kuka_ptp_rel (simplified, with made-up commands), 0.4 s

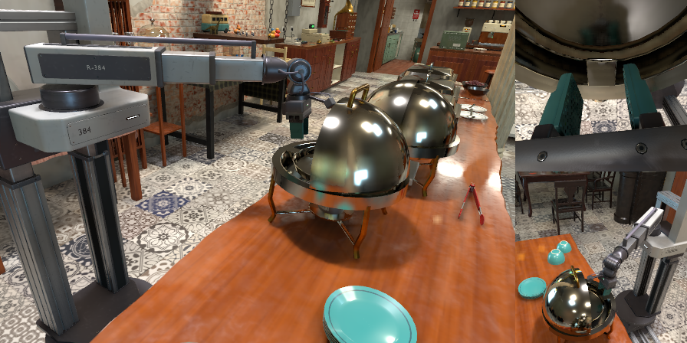R joints -37 118 115 -6 -84 30, 585 375 1040, 15 -1 -99, 12 -99 3, 42. Torso joints 751. Camera 955 -533 1375, -44 78 -44, 86 51 5

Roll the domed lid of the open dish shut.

PTP_REL {A1 -1.00, A2 -6.1, A3 -6.1, A4 -6.94, A5 7.08, A6 -10.47}
GRIP(33.7)
